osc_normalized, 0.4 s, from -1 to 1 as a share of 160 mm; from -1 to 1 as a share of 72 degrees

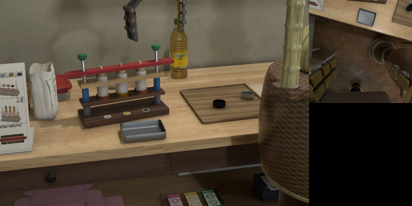R 211 452 419, 0 0 -100, 0 -100 0, 132. Camera -885 1020 742, 82 -42 -39, -46 -89 -3

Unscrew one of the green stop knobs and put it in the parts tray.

[0.471, -0.232, -0.102, -0.007, 0.006, -0.325, -0.28]
